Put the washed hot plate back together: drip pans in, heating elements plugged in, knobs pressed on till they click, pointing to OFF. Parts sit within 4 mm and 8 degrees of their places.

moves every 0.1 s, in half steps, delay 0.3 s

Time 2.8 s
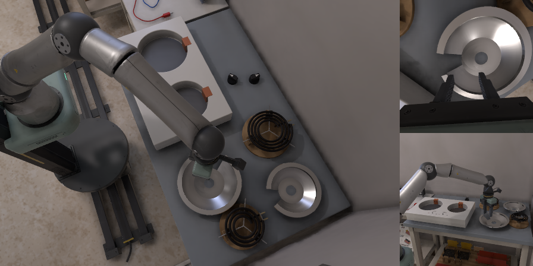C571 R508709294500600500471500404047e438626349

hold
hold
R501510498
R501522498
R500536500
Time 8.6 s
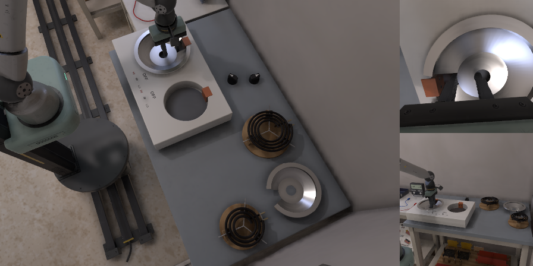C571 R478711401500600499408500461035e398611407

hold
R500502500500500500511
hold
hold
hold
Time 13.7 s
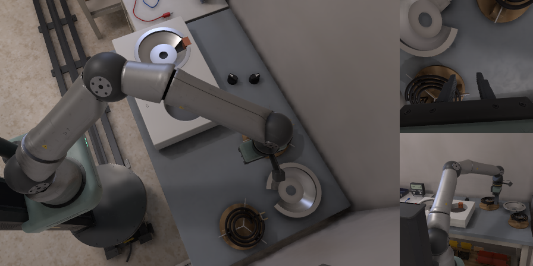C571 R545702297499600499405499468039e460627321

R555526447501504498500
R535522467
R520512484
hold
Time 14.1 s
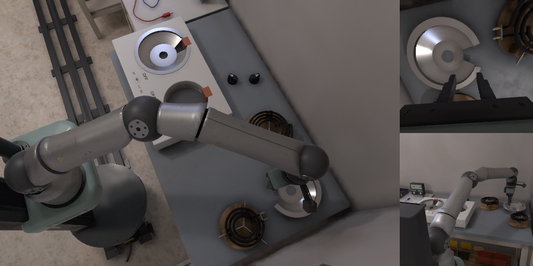C571 R562706280499600500404499471039e475643304

hold
hold
hold
hold
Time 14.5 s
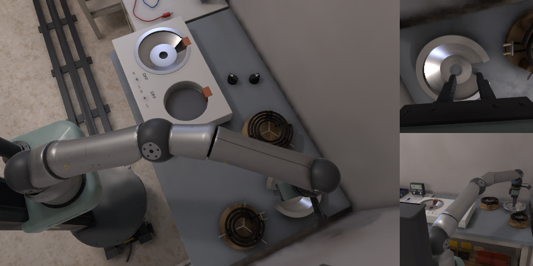C571 R567709276500600500404500472039e479650297

hold
R499500502
hold
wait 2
R500510500
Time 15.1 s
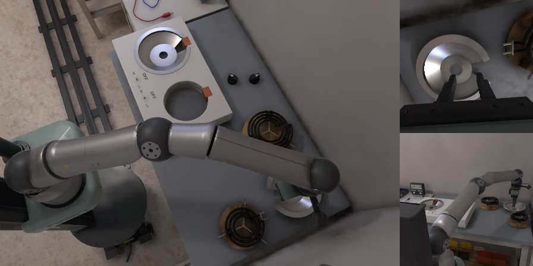C571 R567709276500600500404500472039e479649298

R501524498500496500500
R501538498
R501544498
R500540500
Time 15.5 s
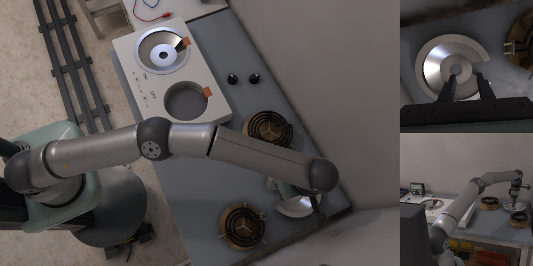C571 R567711276500600500404500471039e479649298

R500530500
R500520500
R500512500
R500506500
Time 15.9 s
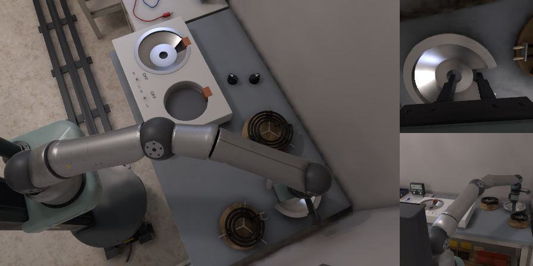C571 R567720276500600500405500470039e480652299

hold
hold
R500502500500500500461
hold
hold
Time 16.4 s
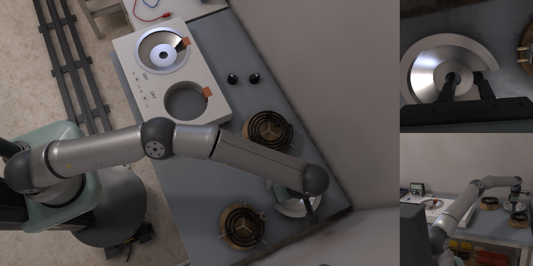C571 R567722276500600500405500470039e480653299

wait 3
R500490500
R500476500500496500500
R497450503500474500500
R492432510500450500500e489468506
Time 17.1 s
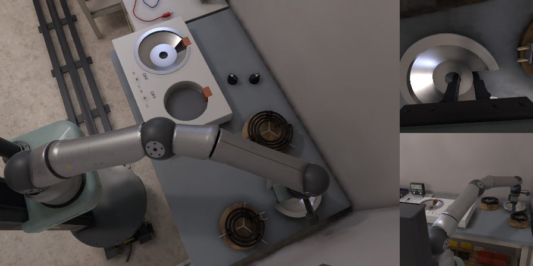C571 R567722276500600500405500470026e480653299

R476426527500432500500
R460434544500422500500
R444452561500418500500
R433474572500416500500
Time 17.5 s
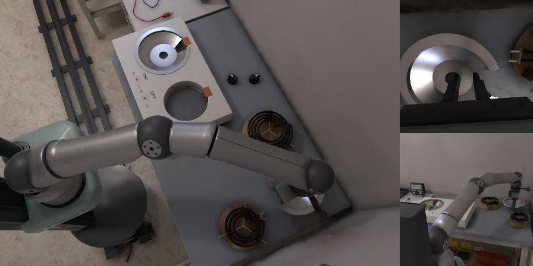C571 R566712277500600500412500452025e478649299

R428486578497416501500
R428488578497416501500
R431490577499418502500
R432490575502418501500e436446523
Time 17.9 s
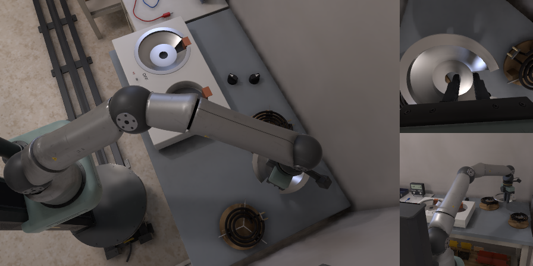C571 R555702289501600500457501410026e467631310

R431492577502416501500
R428496578500416500500
R429498577500418500500
R429498577499418502500
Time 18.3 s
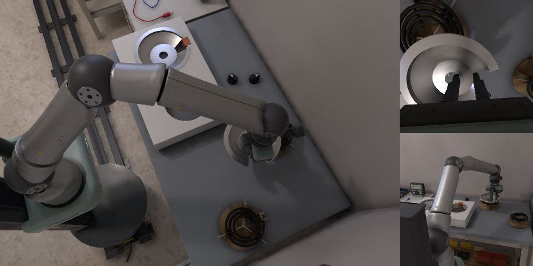C571 R539700306501600500519500402026e452617317

R431498577499416502500
R430498579500416500500
R429498577500418500500
R429502577502418501500
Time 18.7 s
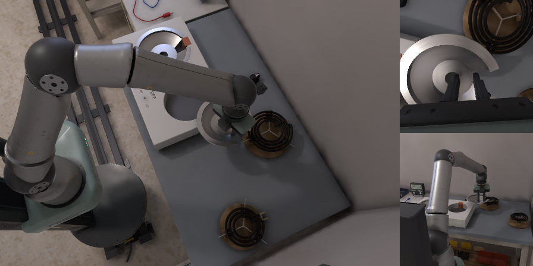C571 R524699323500600500574500433026e439607318

R432508575502420501500
R439516568500424500500e475492509
R457524547499440502500
R476530527499460502500
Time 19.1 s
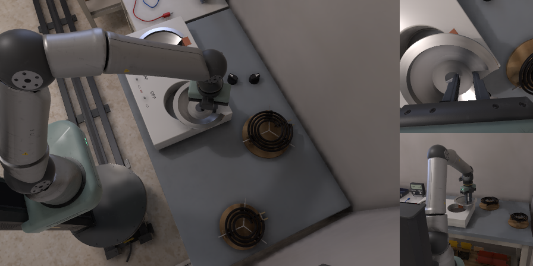C571 R508699341501600500600499490026e430601317

R492520510502480501500
R497506503
R498500499500500500500
R500500500
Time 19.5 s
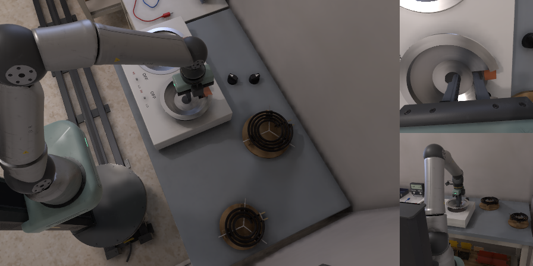C571 R498704352500600500593500536026e427600319

hold
R500508500
R500518500
R500524500
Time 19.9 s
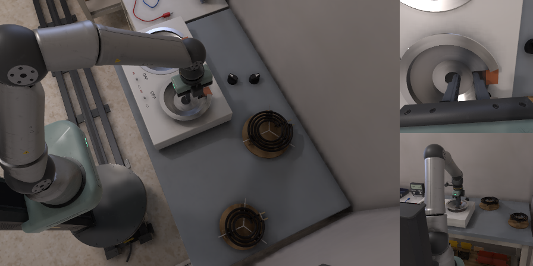C571 R498705352500600501592500538026e427600319

R500524500
R500520500
R500514500
R500508500
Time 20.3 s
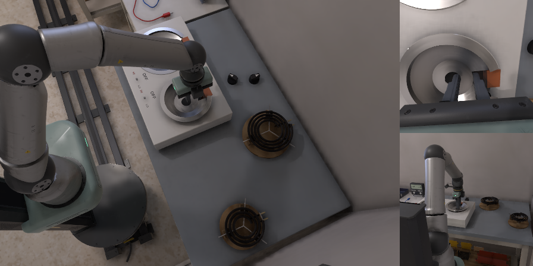C571 R498709352500600501592500538026e428601320

R500504500
R501502498
hold
hold
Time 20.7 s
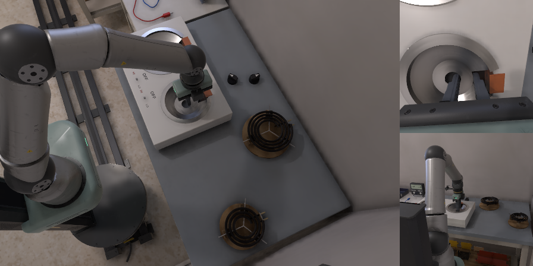C571 R498712352500600501592500538026e430602321

R500502500500498500511
hold
hold
hold
hold
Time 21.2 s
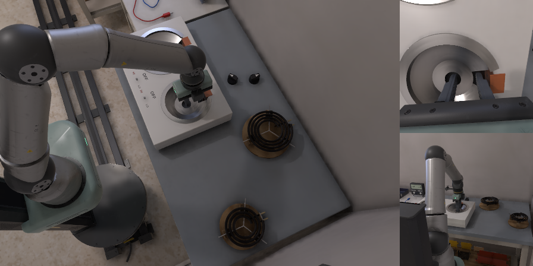C571 R498712352500600501592500539037e430602321

hold
R500488500
R500474500
R500456500
R504446495500506500515
R515450469500534500500
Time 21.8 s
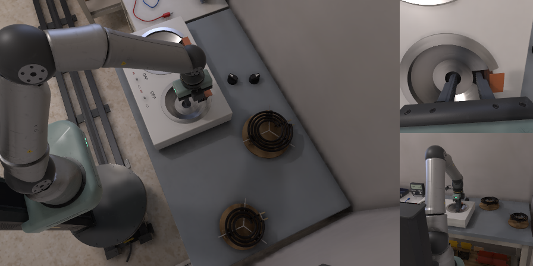C571 R498711352500600501592500539037e429602321

R527464442499566502500
R534480423499580502500
R537494416500584500500
R539500412500586500500e513506499
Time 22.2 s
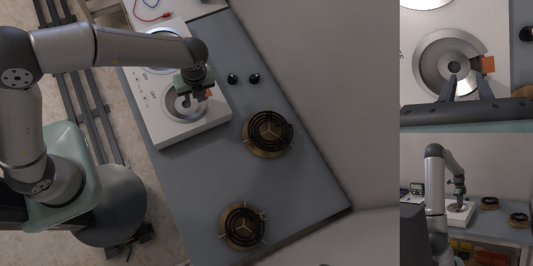C571 R500700347500600501598500522037e426599317

R541502413498586499500
R540502415498584499500
R540504410500584500500
R540504410500584500500
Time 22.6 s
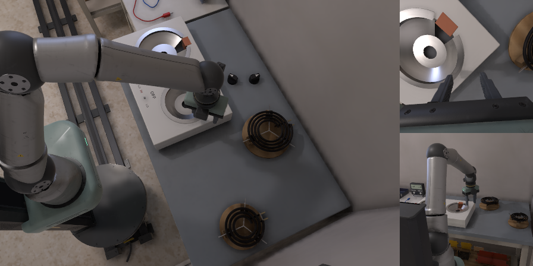C571 R508699329500600500591500458052e428599315

R541506413500584500500
R540506415500584500500
R539506412500584500500
R539506412500586500500e547532502
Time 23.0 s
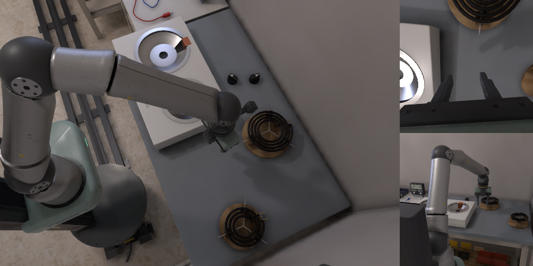C571 R517699309500600500547500412052e434602314

R541506413500586500500
R540506415500584500500
R539506412500584500500
R539506412500584500500
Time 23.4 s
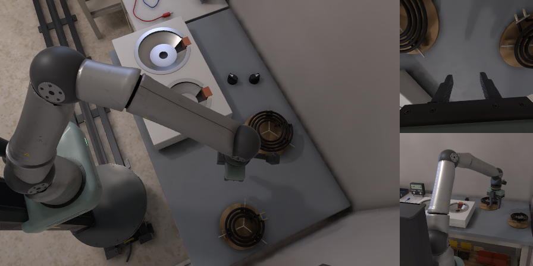C571 R526701290500600500484500401052e443608314

R541506413498584499500
R538506414498582499500
R535506421500578500500e551550471
R529504436500562500500
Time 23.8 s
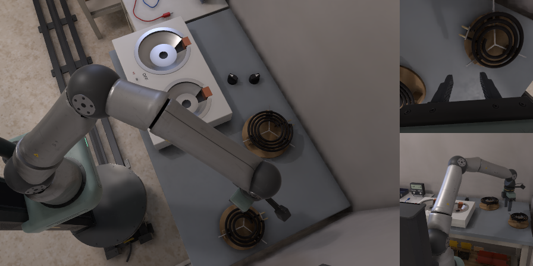C571 R534702271500600500427500431052e455617311

R520504456500542500500
R509502478501522498500
R503500493
hold
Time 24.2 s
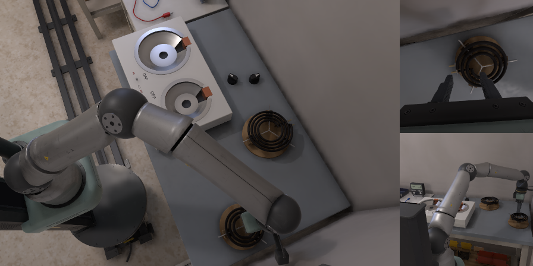C571 R541703255499600500403499477052e466627304

R500500500
R499502502
R499510502
R500518500498500499500
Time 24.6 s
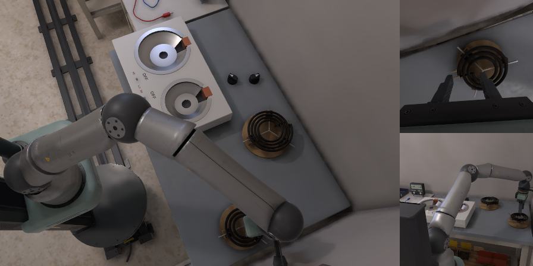C571 R542703253500600501401500483052e468629302

R500526500
R499528502
R500522500
R500514500
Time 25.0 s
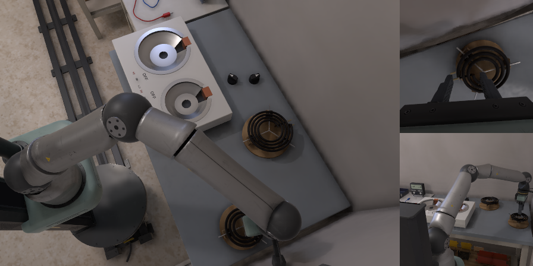C571 R542706254500600500401500483052e468629303

hold
R500502500
R500500500500500500460
R500500500500500500460
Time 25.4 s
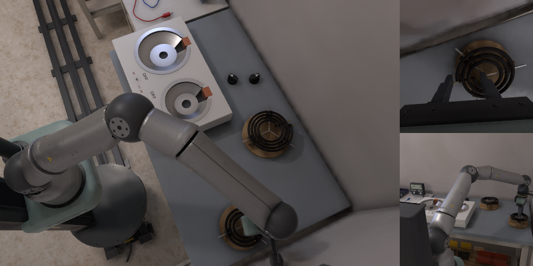C571 R542710254500600500401500483052e469631303

R500500500500500500460
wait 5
R500492500
R500480500
R500462500
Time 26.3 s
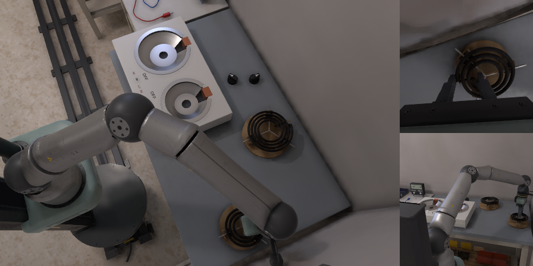C571 R542710254500600500401500483041e469631303

R496452505
R480452537
R464460576e455460555
R454470600499498502500e444460572
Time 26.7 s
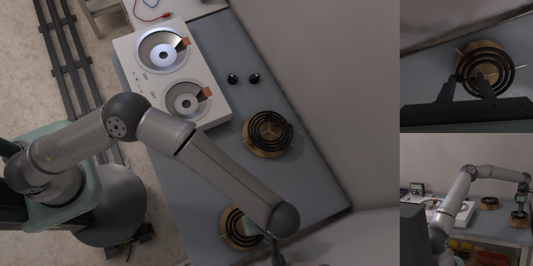C571 R542705254500600500401500483041e468629303

R449480607
R446484609
R446486609
R446486608
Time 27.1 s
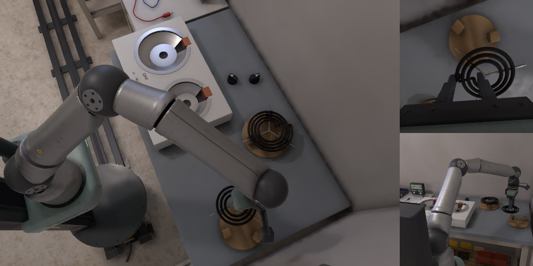C571 R534697271501600500402500482041e458621313

R447484610e428474548
R447484610e429478546
R447488610e430480538
R446492608e432482532
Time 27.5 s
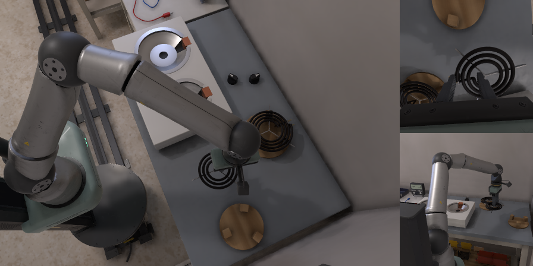C571 R522694295500600500402500482041e442612325

R446496609e436488529
R447496610e438492528
R448500608e443496528
R449508607e449500529
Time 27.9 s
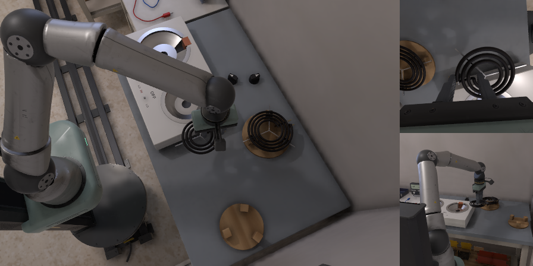C571 R511692319500600499402500482041e427608334

R454518595e458506528
R469532565500498500500
R485538531
R494526508
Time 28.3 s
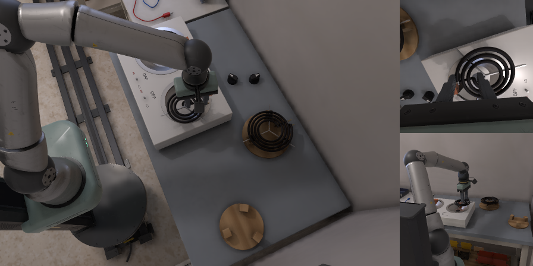C571 R499693343500600499402500482041e414607340

R499508502
hold
R500498500
R500500500
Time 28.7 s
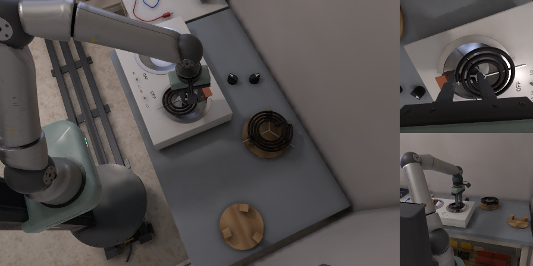C571 R496699349500600499402500481041e411609344

R500508500
R500516500
R502514501
R504508502
R509504504
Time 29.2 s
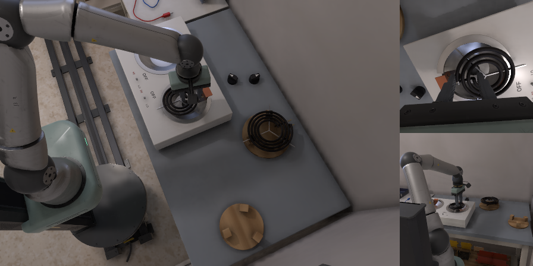C571 R496700349500600499402500481041e412609345

R513502505
R518500508
R520498508
R522500509
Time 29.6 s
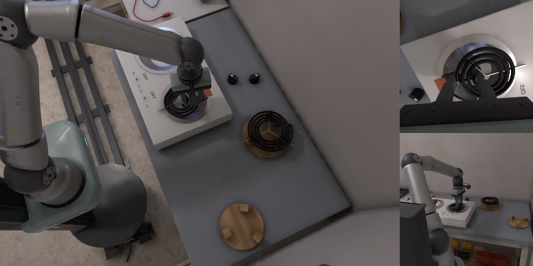C571 R497702350500600499402500481041e413610346

R518500508
R516500509
hold
hold
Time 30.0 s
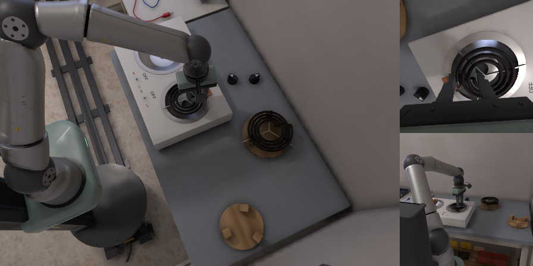C571 R501702351499600499402499481041e417613347

hold
R504500502
R496500498
hold
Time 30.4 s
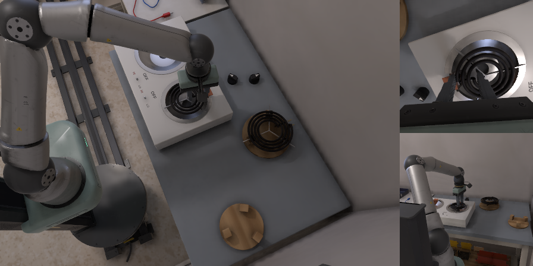C571 R502702351498600499402498481041e418613348

hold
R496500498500500500511
hold
hold
